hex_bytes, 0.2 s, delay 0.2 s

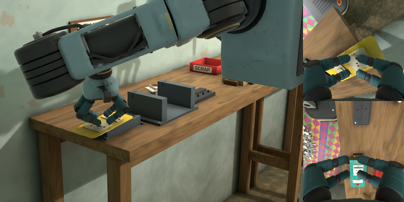R 265 291 1483, 0 100 0, -79 0 62, 14, tips 19 -15 109, 19 15 109, -19 15 109, -19 -15 110. L -119 401 1061, 1 99 16, -96 6 -29, 12, tips 19 14 109, 19 -14 109, -19 -14 108, -19 13 108. Base. Camera 434, 0 31 95, 100 0 0

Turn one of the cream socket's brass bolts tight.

800800800800800800E1380080080080080080080080080080080080080C8448227B68014B2E52800800800800800800800800800800800800800800800
